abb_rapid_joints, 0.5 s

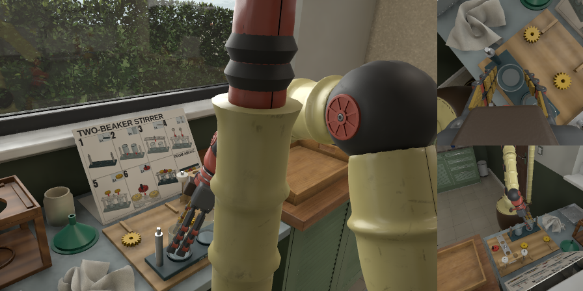R joints -7 -14 31 106 30 55 -90, 468 169 78, 7 42 -91, 99 -17 0, 64. Torso joints 41. Base. Camera -194 260 601, 89 -25 -38, -25 -97 4
MoveAbsJ [-7.1,-14.5,30.6,105.5,29.8,54.7,-90.1], vmax, fine, tool0;
g_MoveTo 64.3;
Set_torso [41.1];
Set_base [0.0,0.0,0.0];

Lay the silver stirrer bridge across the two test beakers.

MoveAbsJ [-7.0,-14.8,29.4,104.8,29.0,56.6,-88.9], vmax, fine, tool0;
Set_base [0.2,0.1,0.0];
